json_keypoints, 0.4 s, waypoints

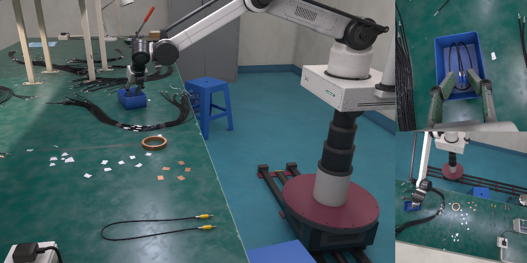R 963 -160 66, 20 -52 -83, -94 -35 0, 24. Base. Camera 881 1329 534, -13 -90 -41, -99 14 0
{"arm": {"points": [939.4, -97.2, 166.0, 983.5, -152.0, 66.3, 942.2, -167.6, 66.4]}, "base": [0.0, 0.0, 0.000]}

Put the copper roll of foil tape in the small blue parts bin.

{"arm": {"points": [913.3, -26.3, 213.1, 966.5, -79.5, 117.0, 928.3, -101.6, 118.2]}}
